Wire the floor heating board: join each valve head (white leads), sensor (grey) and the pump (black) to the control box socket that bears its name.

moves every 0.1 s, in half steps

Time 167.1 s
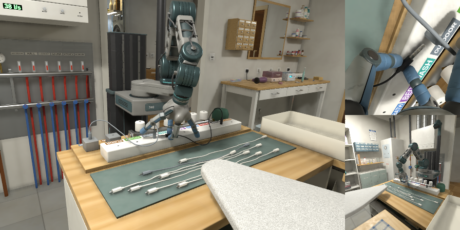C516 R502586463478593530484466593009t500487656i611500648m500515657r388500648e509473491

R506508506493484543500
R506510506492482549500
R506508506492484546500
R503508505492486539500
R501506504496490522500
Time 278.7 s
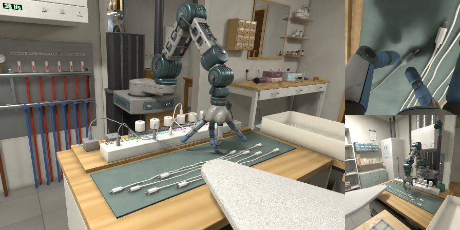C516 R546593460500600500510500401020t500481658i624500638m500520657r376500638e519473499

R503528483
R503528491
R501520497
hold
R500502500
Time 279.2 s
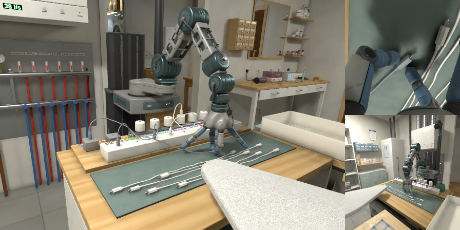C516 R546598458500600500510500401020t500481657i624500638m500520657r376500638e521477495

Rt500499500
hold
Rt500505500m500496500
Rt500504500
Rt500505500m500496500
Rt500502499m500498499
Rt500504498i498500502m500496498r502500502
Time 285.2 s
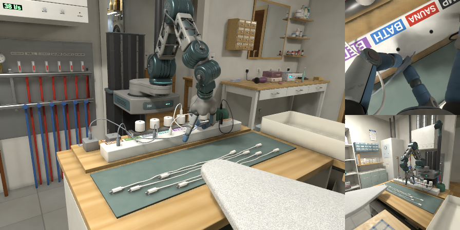C516 R535580483504591542579523443009t500487657i608500650m500514656r385500646e505469495

R499464488450500504500i493500504r507500505
R500462486451500506500i493500504m500492496e489464610
R498460472457500504500i494500503r506500504
R497458452466498503500r503500502
R491462425481498503500
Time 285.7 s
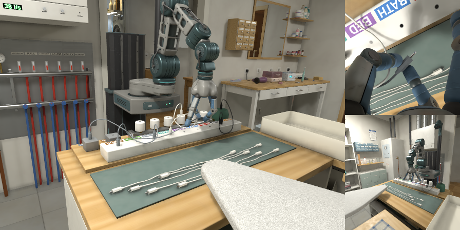C516 R534570475501600503579501439009t500487657i599500655m500514657r394500652e500460519

R483470406492498503500
R469482398498498501500
R454490401500498500500
R440496410500496500500
R430500417
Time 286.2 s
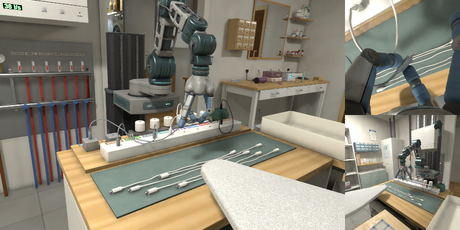C516 R524565450500600500580500441009t500487657i598500655m500514657r394500652e497463505

R420500426498496501500
R412500436498496501500
R408498444499494498500
R402498450499494498500
R399494456498492501500
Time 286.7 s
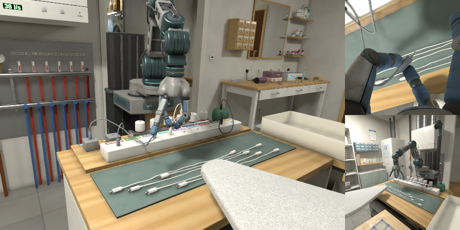C516 R501565433501600500583500445009t500487657i598500655m500514657r394500652e486465494

R399492466498490501500
R399486488493488504500
R400480511486484507500
R407480537479482512500
R416484554476484514500
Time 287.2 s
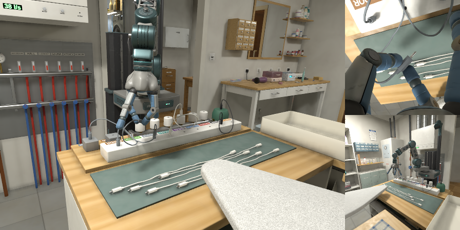C516 R474562432496599491590499456009t500487657i598500655m500514657r394500652e475461501

R425492564471484514500
R437498568468486514500
R458500552476492511500
R477502530487496506500
R487502513493498504500e529502522
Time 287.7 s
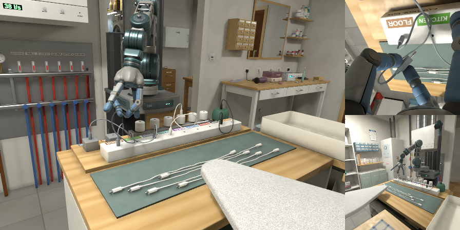C516 R460560446489594468594499466009t500487657i598500655m500514657r394500652e473459526

R489500512495498503500e562500510
R491500518495498503500e570500509
R486500519495498503500e553500511
R482500519495500503500e537500512
R485500517493500504500e528498510
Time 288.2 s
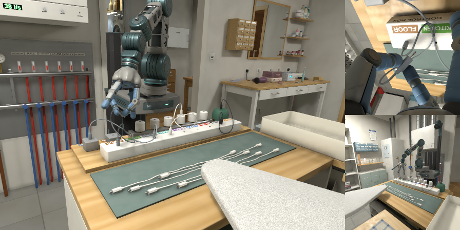C516 R456560449487592462595500468009t500487657i598500655m500514657r394500652e486459529

R488500518492498503500e527498508
R478508524492500503500e527498501
R461520538492500503500e522498493
R450530548491500504500
R450550548491502504500
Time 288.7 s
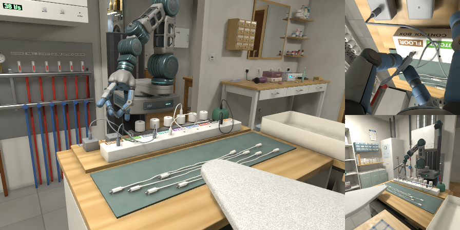C516 R449564457486588455595500469009t500487657i598500655m500514657r394500652e491459528

R456570539493502504500
R473574525e441518465
R489566512e451522473
R498542504e472518483
Re491508494
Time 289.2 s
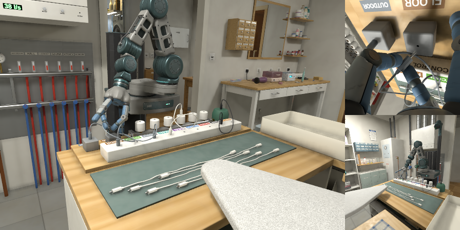C516 R443580463484587452595500469009t500487657i598500655m500514657r394500652e479463521

hold
hold
R500500500
R500504500t500507497i499500500m500490495
R499510498499500498500m500489495
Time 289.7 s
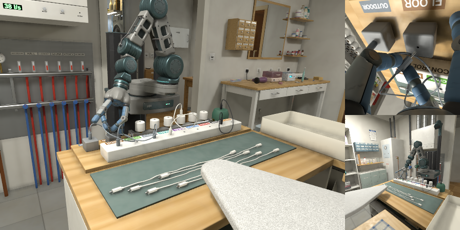C516 R443581463484587453595501468009t500487657i598500655m500514657r394500652e479463521

R501516497t500507496
R501516502e492510498
R502512506m500489494e497512507
Re501502504
R502500503
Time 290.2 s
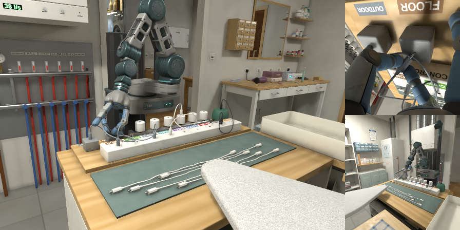C516 R443584463484586452595500468008t500487656i597500655m500514657r394500652e477465520

R502500503503500501500
R503496508504500499500
R503496508e511498512
R503496508503500498500e510502515
R504496509503500498500e509502513
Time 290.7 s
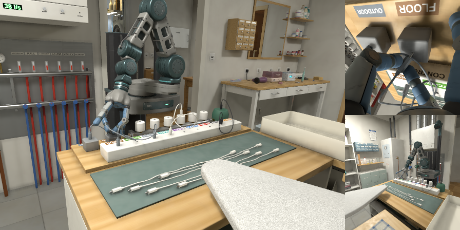C516 R444583465485588454595500468008t500487656i597500655m500514657r394500652e479465522

R501498509504500499500e508500512
R501498509504500499500e507500510
R504498509504500499500e506500506
R504500509504500499500e505500504
R503502508503500498500
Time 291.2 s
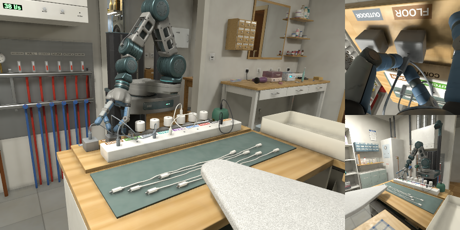C516 R444582467486589458595500468008t500487656i597500655m500514657r394500652e481465524

hold
hold
hold
hold
hold
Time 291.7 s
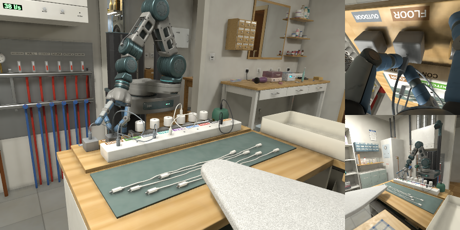C516 R444582468486590458595500468008t500487656i597500655m500514657r394500652e481464525

hold
hold
R500494500
R500488500
R499486498498500501500
R499490498495500503500
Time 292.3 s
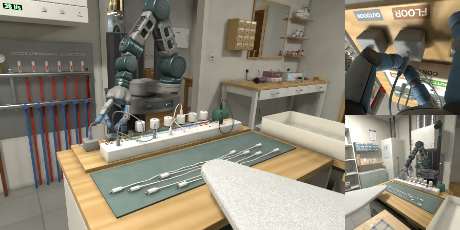C516 R444580468486590458595500468008t500487656i597500655m500514657r394500652e482464526

R499494498
hold
hold
hold
hold
R499506496
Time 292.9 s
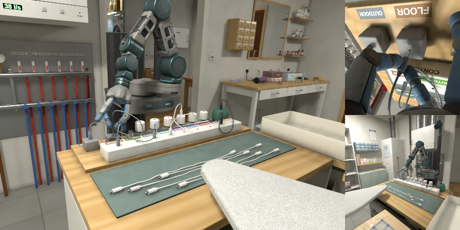C516 R444580467485589456595500468008t500487656i597500655m500514657r394500652e482463526

R498514494
R499516496
R499512498
R500506500
hold
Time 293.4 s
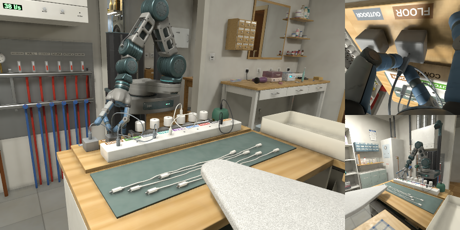C516 R444583466485589456595500468008t500487656i597500655m500514657r394500652e480465524

R501502504503500498500
R502504506505500497500
hold
hold
hold
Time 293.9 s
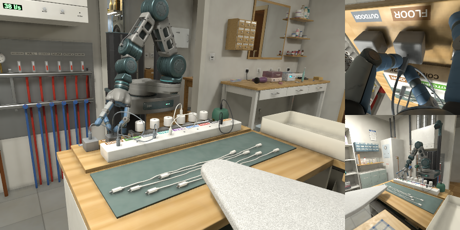C516 R444583467486590458595500468008t500487656i597500655m500514657r394500652e480465524

R501502502
Rt500513493i504500499m500480488r498500499
R501502504t500520487m500469478
R499504503t500523486i502500500m500466475
R500506500t500522486i498500501m500466475r498500499
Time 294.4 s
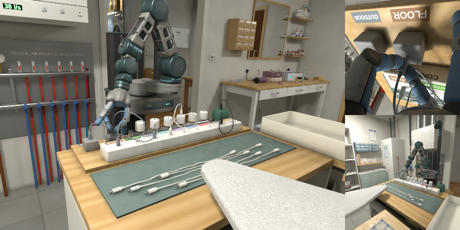C516 R444583467486590458595500468006t500489656i601500655m500514656r392500651e480465524

R500510500i498500501
R500514500i499500500
R500516500i499500500
R501516502
R501518502
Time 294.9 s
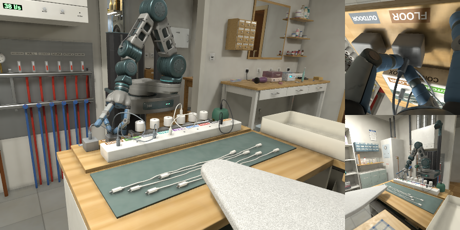C516 R444585467486589457595500469006t500489655i598500655m500513656r391500650e479466523

hold
R501510502
R501500502
R501500502
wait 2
Rt500519488i502500499m500469478r499500499
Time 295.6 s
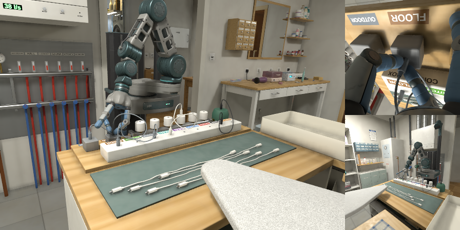C516 R444586468486590458595500468006t500489656i598500655m500513656r391500650e478466522

Rt500509494i512500494m500482489r494500496
Rt500497500i522500486m500499498r487500490
Rt500492502m500506501
Rt500492502i513500490m500507501r491500493
Ri508500493m500506502r495500495
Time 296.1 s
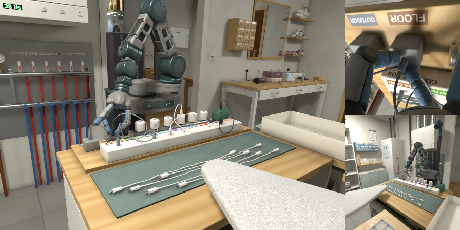C516 R444586468486590458595500468020t500480657i620500642m500519657r378500640e478466522

R499498498t500499500m500503501
Rt500501500m500501501
R500478500
R500442500
R500412500502502499500m500499500
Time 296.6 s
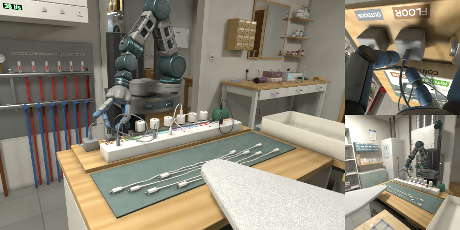C516 R444578468486590458595500468021t500480657i624500638m500520658r376500638e482464526

R501398497503504498500
R502394489507512493500
R503396479514520486500
R506412470520532480500
R508436461527542475500
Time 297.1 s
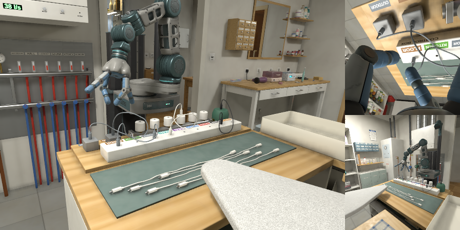C516 R446553464490595471587494450020t500480657i624500638m500519658r376500638e494459533

R511458455529552476500
R510476450526558478500
R513490448523564480500
R514500445519570485500
R515506442515574490500
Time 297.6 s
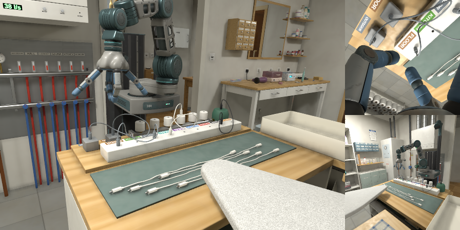C516 R449549451498600496543497410020t500480657i624500638m500519658r376500638e485462516

R516512441510576493500
R517518443504576495500
R517522443501578497500
R516524444500578500500
R517526443500578500500e496528457
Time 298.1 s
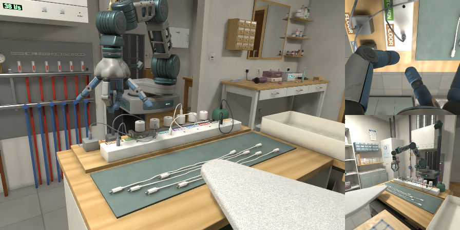C516 R454554436500600501474501404020t500480657i624500638m500519658r376500638e481468501

R516528441497578499500e495532456
R517530443497578499500e495532456
R517532443497578499500
R517532443497578499500
R516532444498578501500
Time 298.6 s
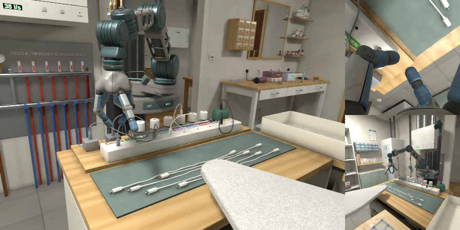C516 R458562421500600501416500445020t500480657i624500638m500519658r376500638e480476488

R516534444498578501500
R517536443497578499500
R517536443497576499500
R516538444497576499500
R516540444497578499500
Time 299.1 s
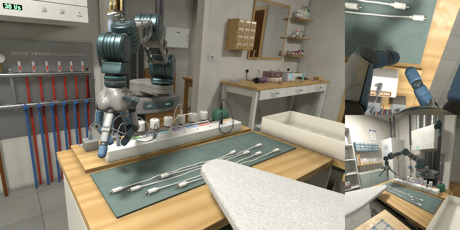C516 R463572406500600501401500514020t500480657i624500638m500519658r376500638e478487475

R517542443497578499500
R516544441498576501500
R516548444498574501500
R515556447497572499500
R510560457497558499500
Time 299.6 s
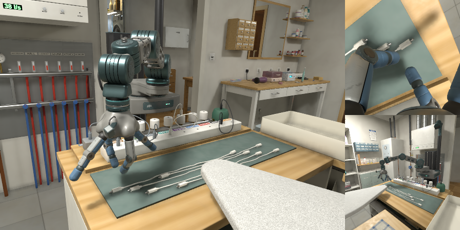C516 R467585392500600501432499573020t500480657i624500638m500519658r376500638e477502462

R506562472497536499500e496554479
R503548486497516499500e499536491
R502524496e501518497
hold
hold
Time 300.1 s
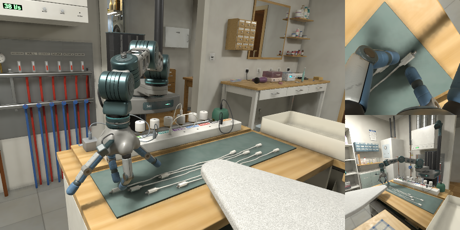C516 R467593389500600500441500580020t500480657i624500638m500519658r376500638e476511459

R500498500500500500500
hold
R500500500
R500502500
R496512508
R489524512
R491528511500502500500
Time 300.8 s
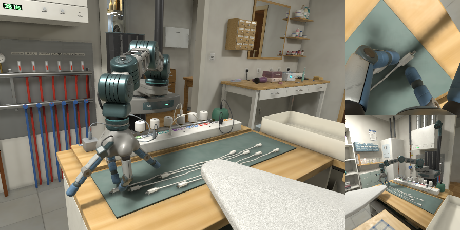C516 R466595390500600500441500580020t500480657i624500638m500519658r376500638e476511459

R496524505
R499514503
R500506500
hold
hold
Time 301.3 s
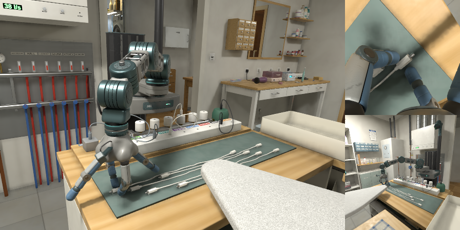C516 R466598391500600500441500581020t500481657i624500638m500519658r376500638e476512459

Rt500505500m500495500
hold
Rt500503500m500497500
R500502500t500503498i498500502m500493497r502500501
Rt500503499i496500503m500493497r504500503
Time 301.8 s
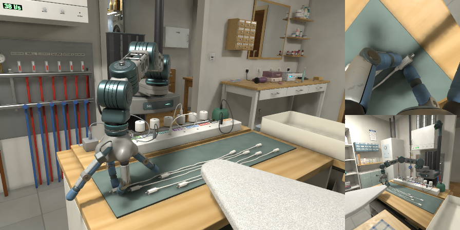C516 R466598391500600500441500581010t500486657i623500639m500514657r377500639e476512459

Ri495500504r506500505
Ri495500504r505500504
Rt500502499m500497499r505500504
Rt500503499i497500503r505500504
Ri497500503
